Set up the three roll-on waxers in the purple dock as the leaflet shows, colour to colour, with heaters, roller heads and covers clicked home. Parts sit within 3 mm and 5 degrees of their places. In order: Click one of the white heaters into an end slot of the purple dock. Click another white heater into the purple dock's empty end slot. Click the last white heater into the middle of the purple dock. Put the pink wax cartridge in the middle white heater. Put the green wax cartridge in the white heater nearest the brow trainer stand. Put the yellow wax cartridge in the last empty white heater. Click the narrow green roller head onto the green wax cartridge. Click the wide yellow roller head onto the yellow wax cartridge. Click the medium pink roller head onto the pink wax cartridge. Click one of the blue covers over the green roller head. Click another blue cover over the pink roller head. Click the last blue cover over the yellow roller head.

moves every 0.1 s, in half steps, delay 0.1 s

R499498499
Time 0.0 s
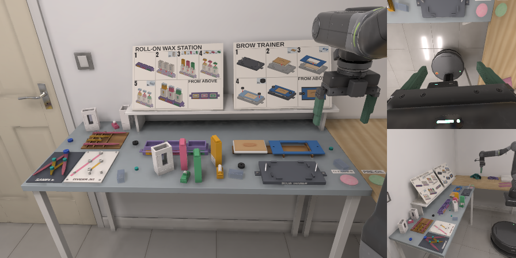C529 R587583397500600500600500500110e563504310

B501501500
B503505500
B505511499
R497500500 B508517499
B511522499
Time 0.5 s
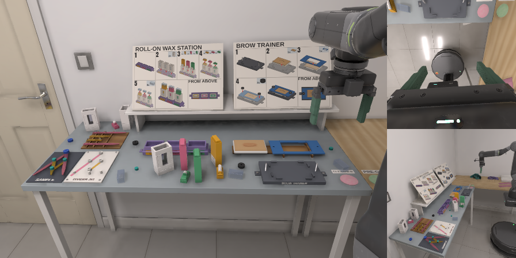C529 R584583399500600500600500499110e559504312

B513528499
B515533498
B518537498
B520541498
B522546497
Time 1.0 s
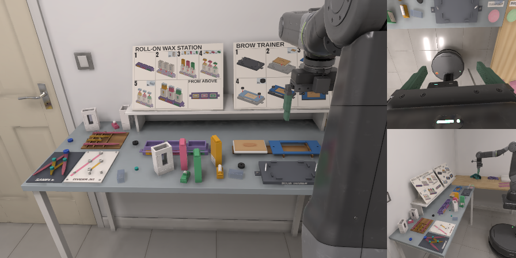C529 R569583406500600500600500499110e545504319

B524550497
B526554497
B528557497
B529559497
B530562497
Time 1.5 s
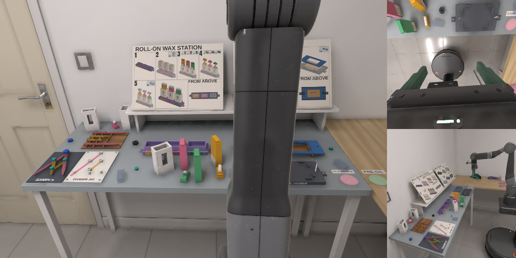C529 R542583420500600500600500498110e519504332

B531564497
B532566496
B532566496
B533567496
B533567497
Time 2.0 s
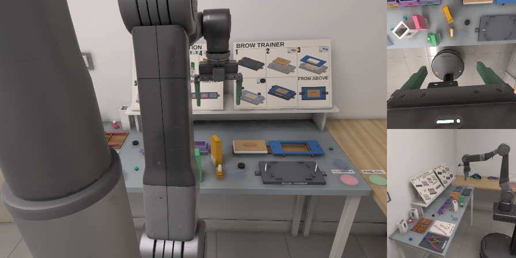C529 R506583439500600500600500496110e478504354

B533568497
B532567496
B531565496
B531563497
B530561497
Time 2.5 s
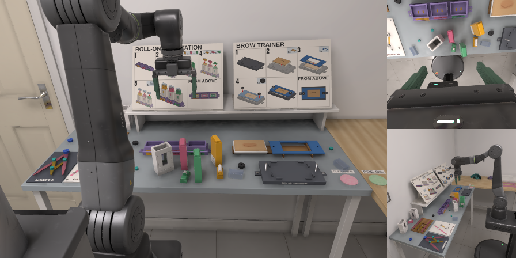C529 R476583456500600500600500495110e451504368

B529559497
B527556497
B525553497
B523549497
B522545497
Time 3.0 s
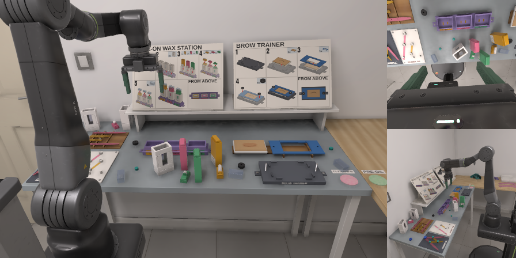C529 R448583472500600500600500494110e421504385

B520540498
B518536498
B515531498
B512526499
B510520499
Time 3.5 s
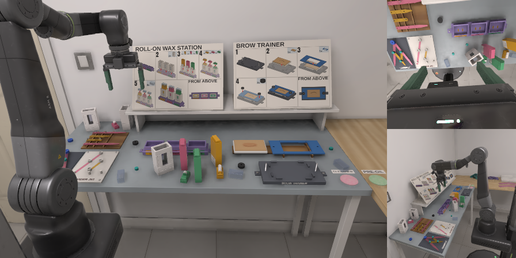C529 R429583482500600500600500493110e401504396

B507515499
B505510499
hold
hold
hold
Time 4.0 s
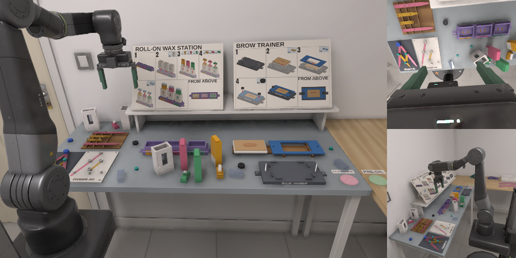C529 R424583486500600500600500493110e394504400

hold
hold
R515514487500510500460
R532530476500522500460
R545542466500530500460
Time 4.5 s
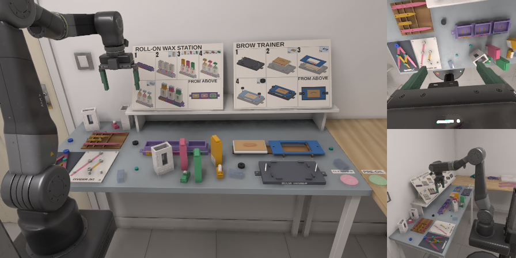C529 R427586484500600500599500488110e395504400

R551548463500534500500
R553550460500536500500
R552550461501536499500
R552550461500536497500
R552552461499536499460
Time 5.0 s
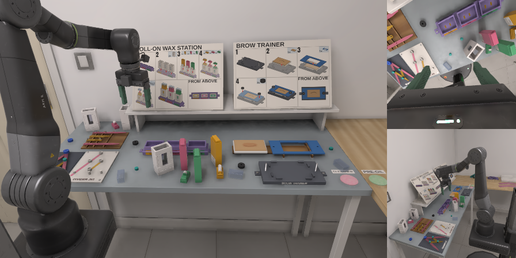C529 R440599474500600500590500457085e398504400

R551554463500536500480
R548554463500536500500
R545558466500536500500
R542562469500536497500
R537566471500536497500
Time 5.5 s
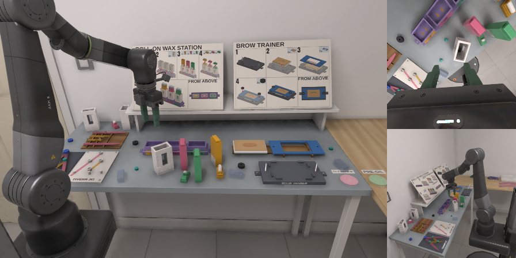C529 R455616464500600500569500427054e405506405

R528566477500534500500
R518560484500528500500
R510546493501520499500
R501524496501512499500
R499506499
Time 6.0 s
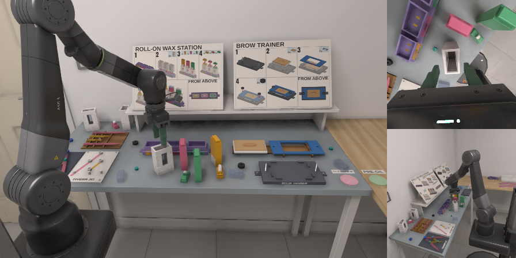C529 R460629461500600500551500414054e411509411

hold
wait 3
R497498497
hold
hold
hold
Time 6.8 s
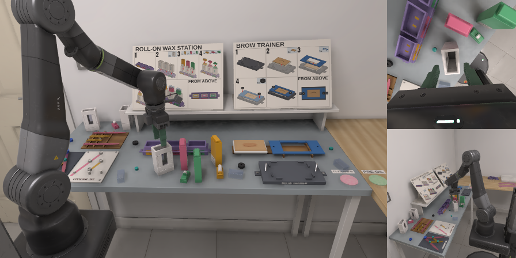C529 R459630460500600500550500413054e411509411

R499526501
R500554503497498500500
R501566501
R500562500500500500500
R499544499
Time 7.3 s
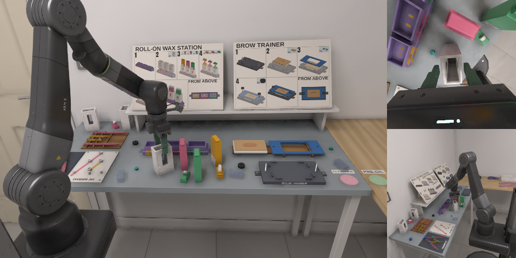C529 R460641461500600499551499414054e414512418

R497524497
R497510497
hold
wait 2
R500498500500500500460
R500498500500500500460
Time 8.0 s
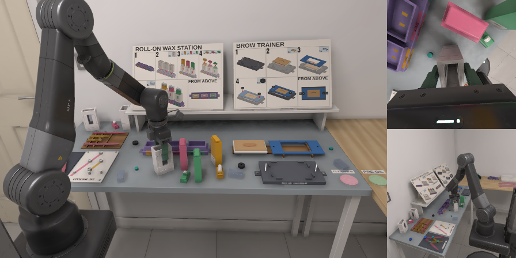C529 R459646461500600499551500414054e417515422

R499498499500500500460
hold
R499498499500500500460
R499500499501500499490
R499500499501500499490
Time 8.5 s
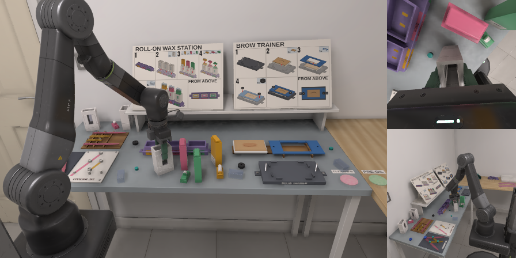C529 R460646461500600499551500414042e417515422

R499500499500500500490
hold
hold
hold
hold
R499470499
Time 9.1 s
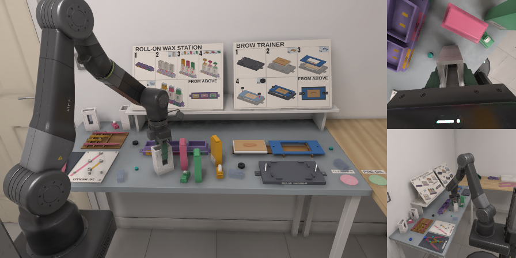C529 R460646461499600500551500414042e417515422

R499440499
R499412499501508499500
R499398499500516500500
R504390504500520500500
R511394511500522500500
